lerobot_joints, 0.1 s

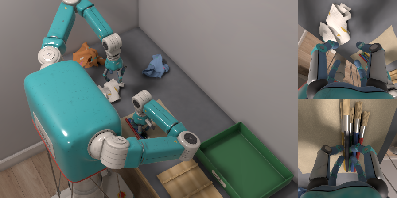R joints 66 27 -72 117 -112 95 145, 313 -47 30, 0 2 -100, -70 71 1, 28, tips 0 -21 123, 20 0 123, 0 21 123, -20 0 123. L joints 105 69 -91 137 -78 72 86, 316 198 172, 1 -1 -100, 100 -1 1, 59, tips 0 37 123, 36 0 123, 0 -36 123, -36 0 123. Torso joints 376. Base. Camera -270 -937 1484, 37 53 -76, 83 -55 2
{"right_j1.pos": 66.4, "right_j2.pos": 27.0, "right_j3.pos": -71.9, "right_j4.pos": 117.4, "right_j5.pos": -111.9, "right_j6.pos": 94.8, "right_j7.pos": 145.2, "right_grip.pos": 22, "right_thumb_x.pos": 0.0, "right_thumb_y.pos": -21.0, "right_thumb_z.pos": 123.4, "right_index_x.pos": 20.4, "right_index_y.pos": 0.0, "right_index_z.pos": 122.8, "right_middle_x.pos": 0.0, "right_middle_y.pos": 20.5, "right_middle_z.pos": 123.0, "right_ring_x.pos": -20.0, "right_ring_y.pos": 0.0, "right_ring_z.pos": 122.6, "left_j1.pos": 104.8, "left_j2.pos": 68.6, "left_j3.pos": -91.3, "left_j4.pos": 137.1, "left_j5.pos": -78.3, "left_j6.pos": 72.2, "left_j7.pos": 86.1, "left_grip.pos": 47, "left_thumb_x.pos": 0.0, "left_thumb_y.pos": 36.6, "left_thumb_z.pos": 123.2, "left_index_x.pos": 36.3, "left_index_y.pos": 0.0, "left_index_z.pos": 123.2, "left_middle_x.pos": 0.0, "left_middle_y.pos": -36.3, "left_middle_z.pos": 123.2, "left_ring_x.pos": -36.3, "left_ring_y.pos": 0.0, "left_ring_z.pos": 123.2, "t1.pos": 376.4, "forward.pos": 0.0, "left.pos": 0.0, "turn_left.pos": 0.0}

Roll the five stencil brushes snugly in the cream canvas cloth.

{"right_j1.pos": 66.4, "right_j2.pos": 27.0, "right_j3.pos": -71.9, "right_j4.pos": 117.4, "right_j5.pos": -111.9, "right_j6.pos": 94.8, "right_j7.pos": 145.2, "right_grip.pos": 23, "right_thumb_x.pos": 0.0, "right_thumb_y.pos": -21.7, "right_thumb_z.pos": 123.3, "right_index_x.pos": 21.4, "right_index_y.pos": 0.0, "right_index_z.pos": 122.9, "right_middle_x.pos": 0.0, "right_middle_y.pos": 21.6, "right_middle_z.pos": 123.1, "right_ring_x.pos": -21.1, "right_ring_y.pos": 0.0, "right_ring_z.pos": 122.7, "left_j1.pos": 104.8, "left_j2.pos": 68.6, "left_j3.pos": -91.3, "left_j4.pos": 137.1, "left_j5.pos": -78.3, "left_j6.pos": 72.2, "left_j7.pos": 86.1, "left_grip.pos": 48, "left_thumb_x.pos": 0.0, "left_thumb_y.pos": 37.0, "left_thumb_z.pos": 123.6, "left_index_x.pos": 37.1, "left_index_y.pos": 0.0, "left_index_z.pos": 123.6, "left_middle_x.pos": 0.0, "left_middle_y.pos": -37.0, "left_middle_z.pos": 123.6, "left_ring_x.pos": -37.1, "left_ring_y.pos": 0.0, "left_ring_z.pos": 123.6, "t1.pos": 376.4, "forward.pos": 0.2, "left.pos": 0.0, "turn_left.pos": 0.0}
